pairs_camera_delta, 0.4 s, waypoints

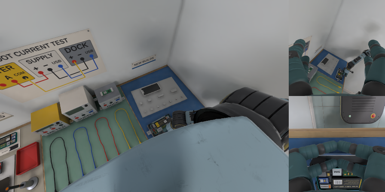R 172 229 711, 3 54 84, -88 41 -23, 0, tips 19 -6 109, 19 7 109, -19 7 109, -19 -6 109. L -453 -66 116, 73 -56 40, 65 36 -67, 112, tips 19 66 131, 19 -66 131, -19 -66 131, -19 66 131. Base. Head -28 60. Camera 742, 0 -50 -87

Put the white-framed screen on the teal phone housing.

R: position x=+4 y=-2 z=-19 rotation rx=-0.1 ry=+0.0 rz=+0.0 grip=+1 thumb thumb_x=+0 thumb_y=+0 thumb_z=-1 index index_x=+0 index_y=-3 index_z=-1 middle middle_x=+0 middle_y=-3 middle_z=-2 ring ring_x=+0 ring_y=+1 ring_z=-1 | L: position x=-1 y=-2 z=+2 | base forward=+0 left=+0 turn_left=+0.0
